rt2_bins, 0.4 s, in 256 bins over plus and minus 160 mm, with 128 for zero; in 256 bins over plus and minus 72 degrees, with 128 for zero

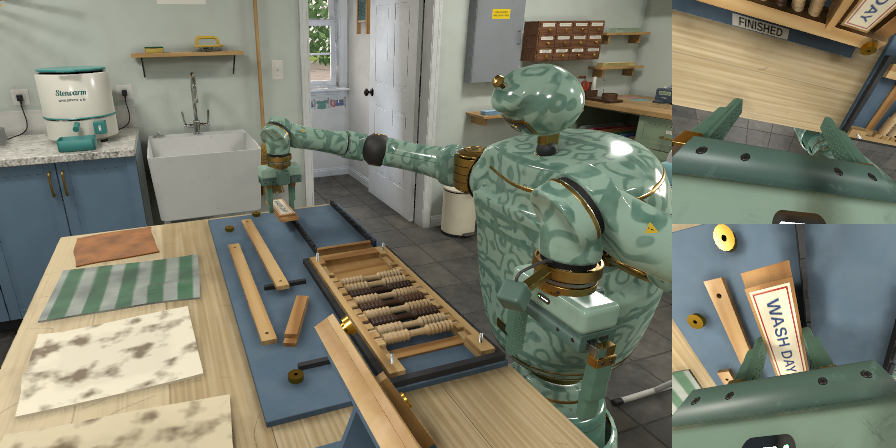R 523 -545 959, 0 -2 -100, -100 -4 0, 49. L 415 378 1040, 0 0 -100, 0 -100 0, 110. Base. Camera 803 748 1420, -30 -88 -37, -94 33 -1

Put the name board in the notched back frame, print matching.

0 113 173 128 129 128 156 164 128 128 128 128 128 128 0 128 128 128
